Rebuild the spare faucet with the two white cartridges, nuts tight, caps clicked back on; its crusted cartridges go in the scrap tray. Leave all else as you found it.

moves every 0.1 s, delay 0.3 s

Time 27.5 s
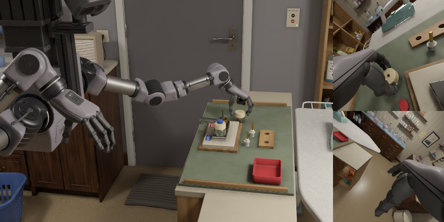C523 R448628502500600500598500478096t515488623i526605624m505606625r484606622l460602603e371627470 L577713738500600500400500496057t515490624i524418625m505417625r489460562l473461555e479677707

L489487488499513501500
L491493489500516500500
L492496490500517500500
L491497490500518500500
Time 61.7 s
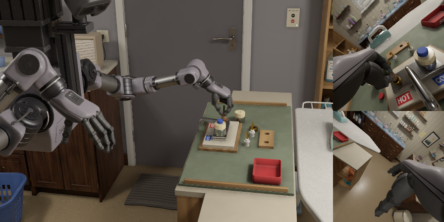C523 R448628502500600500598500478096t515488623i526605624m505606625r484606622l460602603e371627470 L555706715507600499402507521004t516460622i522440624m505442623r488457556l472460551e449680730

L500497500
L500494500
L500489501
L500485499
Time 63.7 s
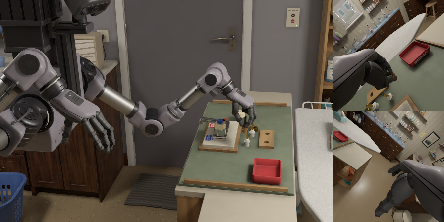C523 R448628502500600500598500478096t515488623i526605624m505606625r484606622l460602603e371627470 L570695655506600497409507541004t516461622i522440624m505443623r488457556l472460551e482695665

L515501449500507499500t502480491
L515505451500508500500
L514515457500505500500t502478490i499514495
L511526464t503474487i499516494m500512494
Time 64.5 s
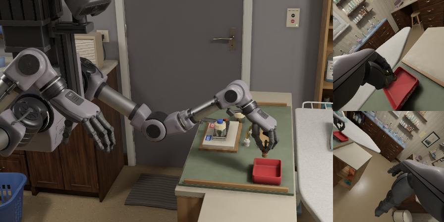C523 R448628502500600500598500478096t515488623i526605624m505606625r484606622l460602603e371627470 L581702615505600497417506555004t516461622i522440624m505443623r488457556l472460551e485685638

Lt502480491i499512495m500510495
hold
L500501500
hold
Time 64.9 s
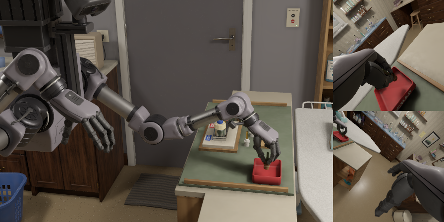C523 R448628502500600500598500478096t515488623i526605624m505606625r484606622l460602603e371627470 L581709613506600497416506555004t516461622i522440624m505443623r488457556l472460551e484686637

hold
hold
L498507502500501497500
L497516504500501495500
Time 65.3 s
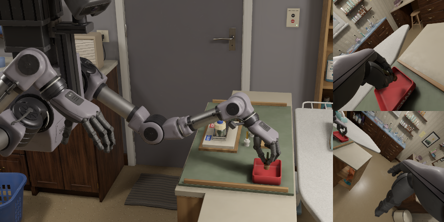C523 R448628502500600500598500478096t515488623i526605624m505606625r484606622l460602603e371627470 L581709613506600497416507554004t516461622i522440624m505443623r488457555l472460551e484687637

L497523504t503478490i499514495m500511495r500500501
L499521501t502480491i499513495m500510495
L500517500
L500512500
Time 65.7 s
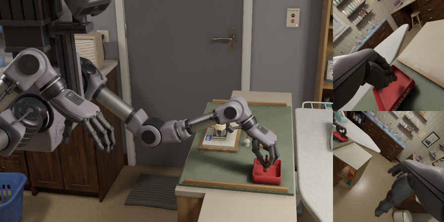C523 R448628502500600500598500478096t515488623i526605624m505606625r484606622l460602603e371627470 L581714614510599496417510555004t516461622i522440624m505443623r488457555l472460551e480691639

L501506500
hold
hold
hold
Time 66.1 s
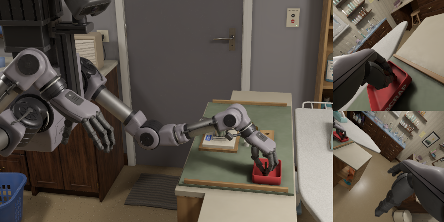C523 R448628502500600500598500478096t515488623i526605624m505606625r484606622l460602603e371627470 L581720614510599496417510555004t516461622i522440624m505443623r488457556l472460551e479693639

hold
L500500500499499500500t501489496i500507498m500505498
Lt499500500i500501500m500501500
Lt500501500i500499500m500499500
hold
Lt500500499i500499500m500499500
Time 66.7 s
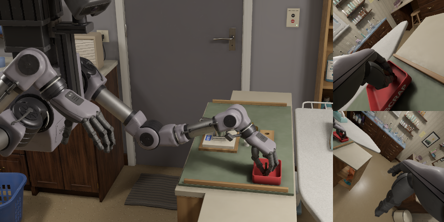C523 R448628502500600500598500478096t515488623i526605624m505606625r484606622l460602603e371627470 L581720614510599496417511554005t516461623i522440625m505443624r488457556l472460551e479693639

Li500499500m500499500
L500496500t500505500i500495500m500495500
L500490500t500513501i501490500m500489500r500502505l500501504
L500477500t500515502i501488501m500487501r500501505l501502506
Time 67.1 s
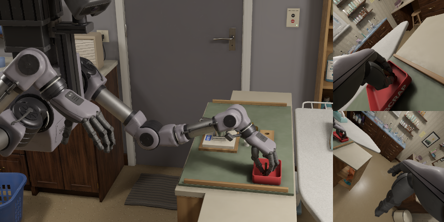C523 R448628502500600500598500478096t515488623i526605624m505606625r484606622l460602603e371627470 L581720614510599496417511554009t515463623i522438625m505441624r488457556l472460551e479693639

L500467502i501492500m500491501r500501505l501502506
L500460511i500497500r500501505l500501504
L500464524501499500500i500501500r500501505l500500503
L501477539500496501500l500500502
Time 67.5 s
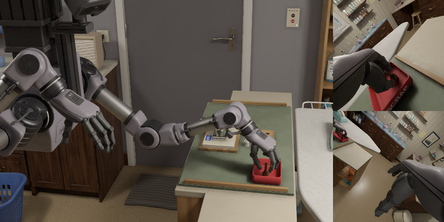C523 R448628502500600500598500478096t515488623i526605624m505606625r484606622l460602603e371627470 L581713614510599496417511554034t515476624i523427625m505429625r488459560l473462555e481691639

L501491550500493501500
L500500555500493501500
L500501554500494501500
L501500556500493501500
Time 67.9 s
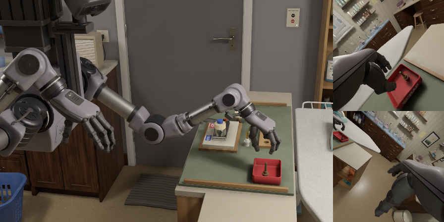C523 R448628502500600500598500478096t515488623i526605624m505606625r484606622l460602603e371627470 L581701626510599496415510551038t515479624i523427625m505427625r489460566l473462559e484689647

L501500556500493501500
L500501556500493501500
L501500555500494501500
L501500554500494501500
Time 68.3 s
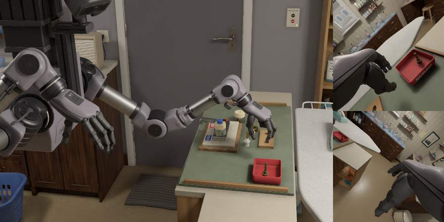C523 R448628502500600500598500478096t515488623i526605624m505606625r484606622l460602603e371627470 L582701649509600497410509542038t515479624i523427625m505427625r489460566l473462559e485691663

L501500556500493501500
L500500554500493501500
L501500553500494500500
L501502549500494500500
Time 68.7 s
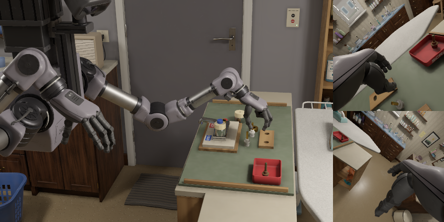C523 R448628502500600500598500478096t515488623i526605624m505606625r484606622l460602603e371627470 L584701673508600498406508534038t515479624i523427625m505427625r489460566l473462559e485688678

L500506544500494501500
L500514529
L500518516
L500514506
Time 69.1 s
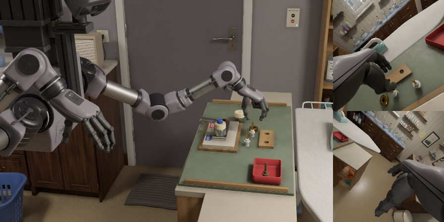C523 R448628502500600500598500478096t515488623i526605624m505606625r484606622l460602603e371627470 L585702694507600498403507525038t515479624i523427625m505427625r489460566l473462559e484684689

hold
hold
hold
hold
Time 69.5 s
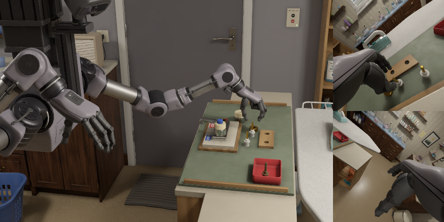C523 R448628502500600500598500478096t515488623i526605624m505606625r484606622l460602603e371627470 L585708700506600498403506523038t515479624i523427625m505427625r489460566l473462559e483684691

L499510500t500497500i500503500m500503500
L498519501t500493500i499507500m500506500
L498526501t500495500i499509500m500509500
L499525500t500496500i500505500m500504500
L500521500t500496500i500504500m500504500
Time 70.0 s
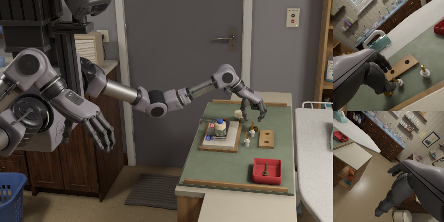C523 R448628502500600500598500478096t515488623i526605624m505606625r484606622l460602603e371627470 L585710700506600498403506523034t515478624i523429625m505428625r489460566l473462559e482685691

L500515500
L500507500m500501500
L500503500t500490497i500506498m500505498r500500498l500500499
Lt499500500i500501500m500499500r500501500l500500501
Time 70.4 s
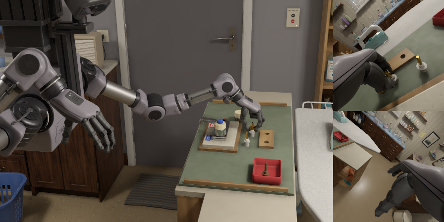C523 R448628502500600500598500478096t515488623i526605624m505606625r484606622l460602603e371627470 L584719701506600498403507523021t515472624i522436625m505435625r489460566l473462559e481688691

Lt500493498i500503499m500503499r500500499l500500499
Lr500500498l500500498
L499500500t501493498i500504499m500504499r500500497
L498501499t501494498m500504499r500500497l500500498
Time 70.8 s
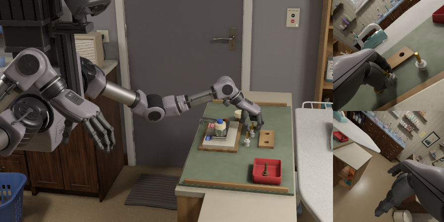C523 R448628502500600500598500478096t515488623i526605624m505606625r484606622l460602603e371627470 L584721701506600498403507523014t515467623i522439625m505437624r489460565l473462559e481688691

L498501499t501493498i500504499r500500497l500500498
Lt501492498i500505499m500505499r500499498l500500498
L499501500t501491497i500506498m500506498r500499498l500499498
Lt501489497i499507498m500507497r500499498
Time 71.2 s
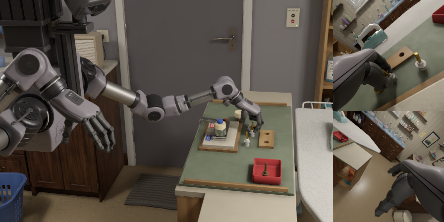C523 R448628502500600500598500478096t515488623i526605624m505606625r484606622l460602603e371627470 L584721700507600499403507523010t515464623i522440625m505438624r489460562l473462557e480689691

Lt501488496i499508498m500508497l500499498
Lt501487496
Lt501486495i499509497m500509496r500499499
Lt502485495m500510496l500499499
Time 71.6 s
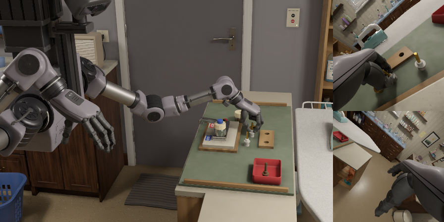C523 R448628502500600500598500478096t515488623i526605624m505606625r484606622l460602603e371627470 L584721700507600498403507523009t515464623i522441625m505439625r488459559l473461554e480689691

Lt502484494i499510496m500511495
Lt502483494i499511496r500500499
L499500500t502482493m500512495l500500499
L498491500t502481492i499512495r500500499
L496480502t503480492i499515494m500507497r500499499
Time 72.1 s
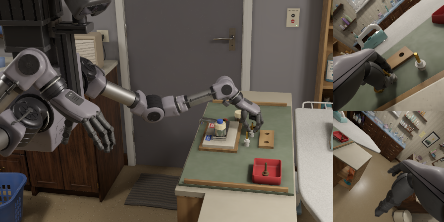C523 R448628502500600500598500478096t515488623i526605624m505606625r484606622l460602603e371627470 L584721700507600498403507523008t515463623i522441625m505439625r488458558l472460552e480689691

L490468506
L481464510
L467472515500499500500
L457483519
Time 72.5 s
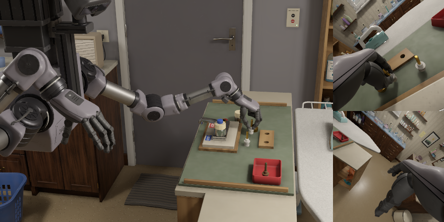C523 R448628502500600500598500478096t515488623i526605624m505606625r484606622l460602603e371627470 L582713701507600499403507523005t514462623i521441625m505443623r488457556l472460551e479688694

L452493521
L457498520
L464500516
L472500512
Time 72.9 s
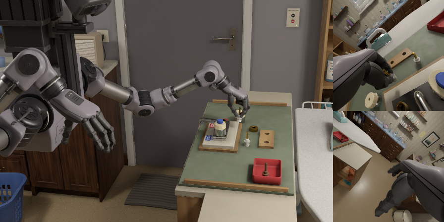C523 R448628502500600500598500478096t515488623i526605624m505606625r484606622l460602603e371627470 L566705709507600499403507522005t514462623i521441625m505443623r488457556l472460551e464689713

L485500506
hold
hold
L500500500
